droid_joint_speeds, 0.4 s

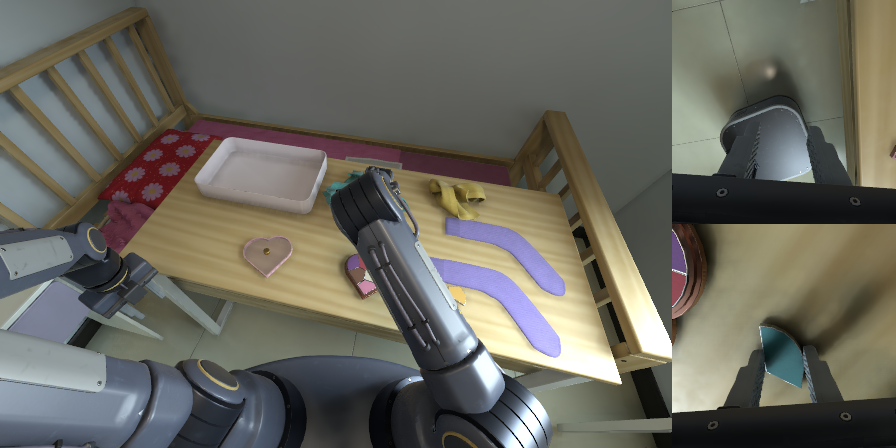R joints -36 80 -54 70 43 55 49, 580 -89 14, 0 0 -100, 88 48 0, 35. L joints 57 1 17 123 -22 44 -143, 262 419 161, 0 0 -100, 89 -46 0, 43. Torso joints 542. Base. Camera 47 4 748, 60 2 -80, 3 -100 0

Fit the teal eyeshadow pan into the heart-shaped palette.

[-0.03, -0.06, -0.01, 0.01, -0.04, 0.05, -0.03, 0.72, 0.00, 0.00, 0.00, 0.00, 0.00, 0.00, 0.00, 0.61, 0.000, 0.000, 0.000, 0.000]
